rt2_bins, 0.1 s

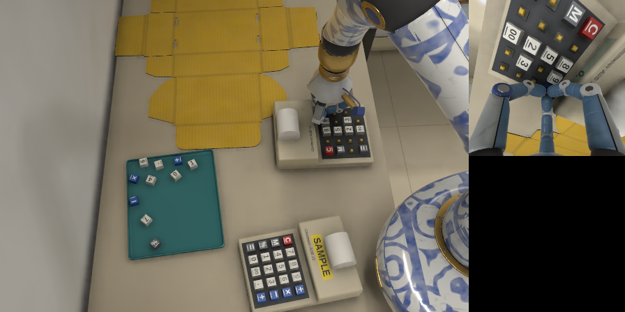R 263 -359 37, 1 0 -100, 100 0 1, 5, tips 0 -11 132, 9 5 132, -9 5 132. Base. Camera 453 251 974, 2 -48 -88, -100 4 -4

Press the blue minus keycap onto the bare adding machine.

0 128 128 129 128 128 128 255 128 131 126 125 126 126 131 126 126 128 128 128
